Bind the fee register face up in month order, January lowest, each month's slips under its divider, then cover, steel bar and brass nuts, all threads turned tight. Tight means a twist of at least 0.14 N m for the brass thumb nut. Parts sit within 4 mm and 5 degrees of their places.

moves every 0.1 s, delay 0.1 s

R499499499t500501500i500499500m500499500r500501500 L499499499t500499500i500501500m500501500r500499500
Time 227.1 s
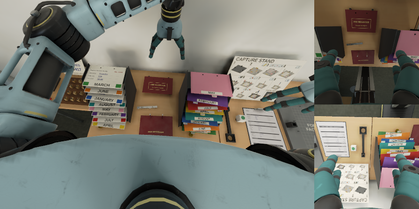C567 R615594289500600500400500506112t519434631i519566631m481566631r481434631e616516215 L510587345500600500600500494111t519566631i519434631m481434631r481566631e442546312 E504567

R499500499t500512500i500488500m500488500r500512500 L499501499t500488500i500512500m500512500r500488500
R499502499 L499503499
R499503499t500511500i500489500m500489500r500511500 Lt500489500i500511500m500511500r500489500
Rt500510499i500490499m500490499r500510499 Lt500489500i500511500m500511500r500489500
Rt500511500i500490500m500490500r500510500 L498500498t500489500i500511500m500511500r500489500
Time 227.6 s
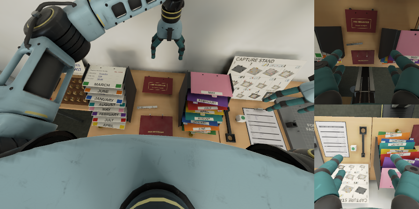C567 R615595289500600500400500506093t519446631i519555632m481555632r481445632e616516216 L510587345500600500600500494093t519554631i519445631m481445631r481555631e442546312 E504567

Rt500511500i500489500m500489500r500511500 Lt500489500i500511500m500511500r500489500
R498499498t500512500i500489500m500489500r500511500 Lt500489500i500511500m500511500r500489500
Rt500512500i500489500m500489500r500511500 Lt500489500i500511500m500511500r500489500
Rt500512500i500489500m500489500r500511500 Lt500489500i500511500m500511500r500489500
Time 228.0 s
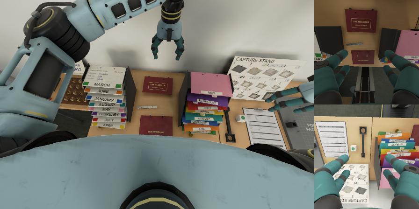C567 R615595289500600500400500506069t519459631i519543631m481543631r481457631e616516216 L510588345500600500600500494069t519542631i519456631m481457631r481544631e442546312 E504567

Rt500512500i500489500m500489500r500511500 Lt500488500i500511500m500511500r500489500
Rt500512500i500488500m500488500r500512500 Lt500488500i500512500m500512500r500488500
R498499498t500512500i500488500m500488500r500512500 L498499498t500487500i500512500m500512500r500488500
Rt500512500i500487500m500487500r500513500 Lt500488500i500513500m500513500r500487500
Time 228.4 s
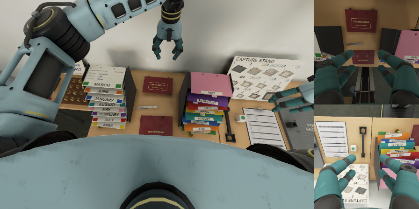C567 R615595289500600500400500506042t519473631i519531632m481531632r481469632e616516216 L510588345500600500600500494042t519528632i519469632m481469632r481531632e442546312 E504567

Rt500506500i500487500m500487500r500513500 Lt500494499i500513499m500513499r500487499
Rt500504500i500494500m500494500r500506500 Lt500495499i500506499m500506499r500494499
Ri500498499m500498499r500502499 Lt500499499i500503499m500503499r500497499
R499499499t500506498i500493497m500493497r500507497 Lt500494498i500507497m500507497r500493497
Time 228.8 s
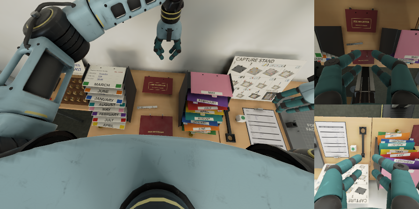C567 R615595289500600500400500506018t519483631i519518632m481518632r481482632e616516215 L509587345500600500600500494018t519517631i519482631m481482631r481518631e442546312 E504567

Rt500501500i500497500m500497500r500503500 Lt500499500i500502500m500502500r500498500 B499500500
Lt500493498i500512496m500512496r500488496 B493500500
Ri500501501m500501501r500499501 Lt500488495i500520491m500520491r500480491 B482501499
Lt500498500i500503500m500503500r500497500 B469502499
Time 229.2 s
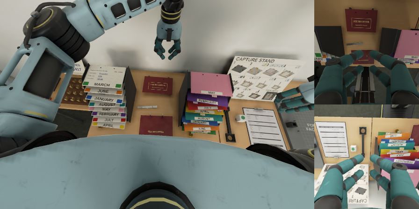C567 R615595288500600499400500506012t519486631i519514631m481514631r481486631e616516214 L509588344500600500600500494010t519513630i519487630m481487630r481513630e441546311 E504567

Lt500506503i500492504m500492504r500508504 B458503499
Lm500491504r500509504 B448503498
Li500493503 B441504498
B436504498
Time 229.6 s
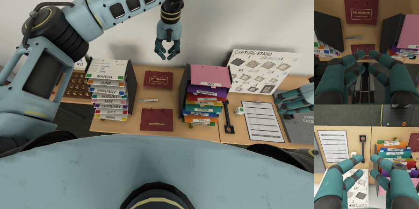C567 R615595287500600500400500506014t519485631i519515631m481515631r481485631e615516213 L509587344500600500600500494009t519513631i519488630m481488630r481512630e441546311 E504567

B434504498
B434504497
L498500500 B437504497
B442504498
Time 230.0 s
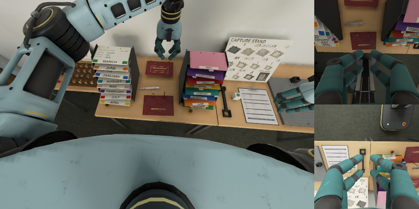C567 R615595288500600500400500506014t519485631i519515631m481515631r481485631e616516215 L509587345500600500600500494013t519515631i519486631m481485631r481515631e441546312 E504567

B449503499
B459503499
B470502499
B482501499
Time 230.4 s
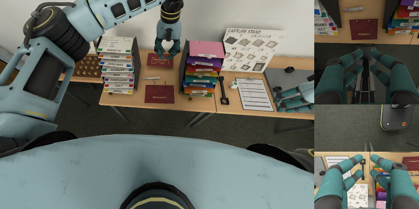C567 R615595289500600500400500506014t519485631i519515631m481515631r481485631e616516218 L509587346500600500600500494013t519515631i519486631m481485631r481515631e442547314 E504567

hold
hold
hold
hold
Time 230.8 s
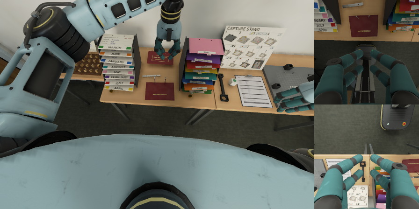C567 R615595289500600500400500506014t519485631i519515631m481515631r481485631e616516217 L509587345500600500600500494013t519515631i519486631m481485631r481515631e442546313 E504567

hold
hold
hold
hold
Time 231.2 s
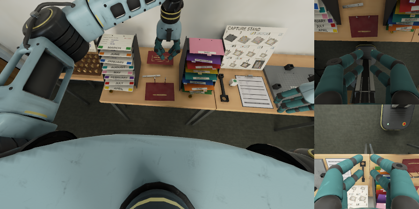C567 R615595288500600500400500506014t519485631i519515631m481515631r481485631e616516215 L509587345500600500600500494013t519515631i519486631m481485631r481515631e441546312 E504567

hold
R499500500 L499501500
R499504498e500505500 L498504498e501505500
R498510497e500512500 L498510498e501511500
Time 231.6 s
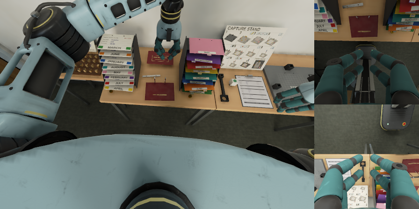C567 R615595289500600500400500506014t519485631i519515631m481515631r481485631e616516215 L509588345500600500600500494013t519515631i519486631m481485631r481515631e441546312 E504567

R498518498e501520501 L498518498e501519500
R499525499e502525502 L499525499e501524500
R499530500e502527503 L499530499e501528500
R499530500e502528502 L499530499e501529500
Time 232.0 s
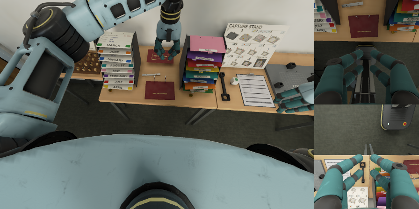C567 R615595289500600500400500506014t519485631i519515631m481515631r481485631e616516216 L509588345500600500600500494013t519515631i519486631m481485631r481515631e441547312 E504567

R499527499e501527501 L499528499e501527500
R499525498e501526501 L498525498e501526500
R499523498e500525501 L498523498e501524500
R499525499e501526501 L499525499e501526500
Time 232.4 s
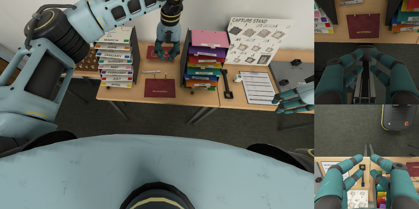C567 R615597288500600500400500506014t519485631i519515631m481515631r481485631e616517216 L509589345500600500600500494013t519515631i519486631m481485631r481515631e441547312 E504567

R499524499e501527501 L499525499e502525500
R499524499e501526501 L499525499e502525500
R499523499e500525501 L499524499e501524500
R498525499e501526501 L499525499e501526500
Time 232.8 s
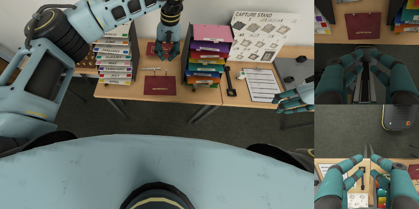C567 R615596289500600500400500506014t519485631i519515631m481515631r481485631e616517216 L509589345500600500600500494013t519515631i519486631m481485631r481515631e441547312 E504567

R498525499e501526501 L499525499e501526500
R499524499e501526501 L499524499e501526500
R499523499e500525500 L499523499e501524500
R499519499e499526499 L498520499e501523500
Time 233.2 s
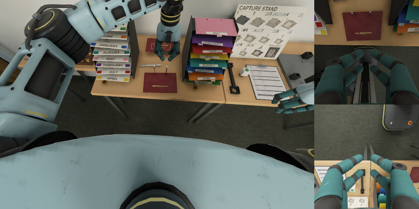C567 R615597289500600500400500506014t519485631i519515631m481515631r481485631e616517216 L509589345500600500600500494013t519515631i519486631m481485631r481515631e441547312 E504567

R499513499e500521499 L498514499e501518500
R499506499
hold
hold
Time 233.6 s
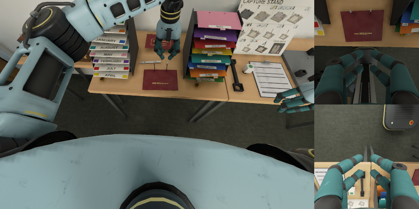C567 R615594289500600500400500506014t519485631i519515631m481515631r481485631e616516215 L509587345500600500600500494013t519515631i519486631m481485631r481515631e441546312 E504567

hold
L500500498500499499500
L501500498499497496500
L504501496497494491500e489498499
L507501494494489484500e480495499
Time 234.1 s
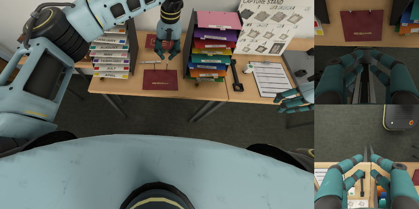C567 R615595289500600500400500506014t519485631i519515631m481515631r481485631e616516215 L510587345501600500600499495013t519515631i519486631m481485631r481515631e441547312 E504567

L510498492490483477500e472494498
L512493490485477471500e464494496
L513485490480469465500e456493493
L513474492473461460500e451493490
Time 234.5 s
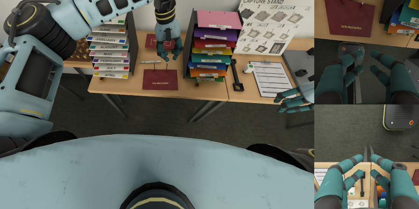C567 R615594289500600500400500506014t519485631i519515631m481515631r481485631e616516215 L514587342525597492596476514013t519515631i519485631m481485631r481515631e432544311 E504567

L509462498465453457500e445494484
L501450509458446454500e443495479
L487442525451439452500e440496472
L467440543444434450500e439497465
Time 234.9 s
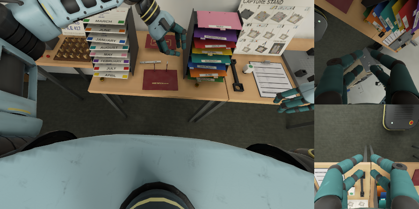C567 R615595289500600500400500506014t519485631i519515631m481515631r481485631e616516215 L519575341572568488556454569013t519515631i519485631m481485631r481515631e415542306 E504567

L443447558439431448500e442500460
L418462568437429448500e445504455
L396485568436428449500
L380509558438430450500
